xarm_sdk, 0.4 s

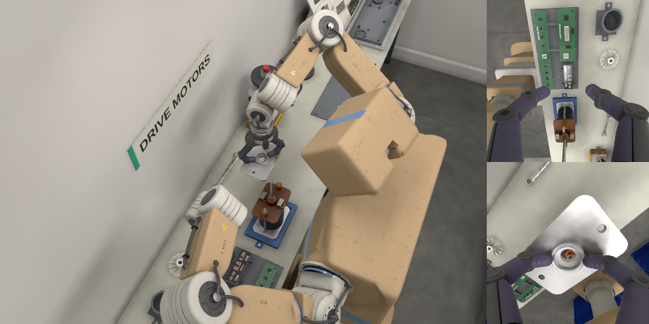R 330 -119 277, 1 0 -100, -72 -69 0, 34, tips 0 -26 130, 0 25 130. L 296 218 316, 0 0 -100, 100 1 0, 46, tips 0 31 146, 0 -31 146. Base. Camera 4 563 1388, 28 -49 -83, -89 -45 -4
right.set_servo_cartesian([330.4, -119.2, 276.6, -179.8, -0.6, -46.3])
right.set_gripper_position(229)
right.move_thumb(0.0, -25.6, 130.4)
right.move_index(0.0, 25.0, 129.9)
left.set_servo_cartesian([296.0, 218.2, 316.2, -179.9, 0.1, 90.7])
left.set_gripper_position(310)
left.move_thumb(0.0, 31.5, 145.7)
left.move_index(0.0, -31.1, 146.4)
base.move(0.0, 0.0, 0.0)

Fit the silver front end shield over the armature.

right.set_servo_cartesian([278.1, -77.5, 281.0, -180.1, -0.1, -46.3])
right.set_gripper_position(132)
right.move_thumb(0.0, -9.7, 121.7)
right.move_index(0.0, 1.1, 116.8)
left.set_servo_cartesian([296.1, 218.6, 316.1, -180.0, 0.0, 90.7])
left.set_gripper_position(311)
left.move_index(0.0, -31.2, 146.3)
